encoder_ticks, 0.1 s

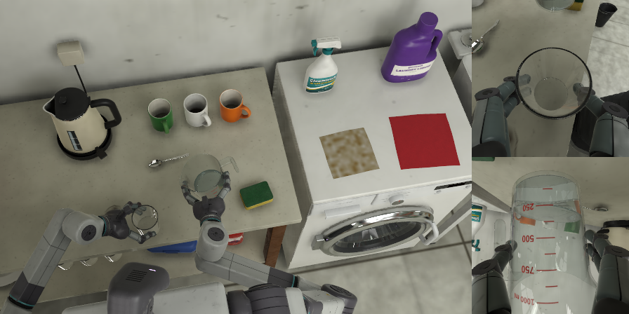R joints 7 42 -49 135 -35 -72 -33, 501 -186 142, 93 -6 -37, -3 97 -23, 108, tips 0 -63 147, 12 61 148, -12 62 147. L joints 18 33 -30 114 -119 66 -126, 442 17 51, 22 -68 -70, -95 -30 0, 67, tips 0 45 145, 12 -39 146, -12 -39 146. Torso joints 261. Camera -164 -138 1663, 43 -9 -90, -18 -98 1
2133,2531,1491,3580,1644,1233,1673,108,0,-63,147,12,61,148,-12,62,147,2251,2427,1707,3344,695,2803,614,67,0,45,145,12,-39,146,-12,-39,146,261

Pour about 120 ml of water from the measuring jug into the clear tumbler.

2153,2475,1402,3546,1526,1170,1611,93,0,-24,147,12,33,150,-12,33,149,2251,2427,1708,3344,696,2803,614,52,0,13,139,12,-13,141,-12,-12,141,261
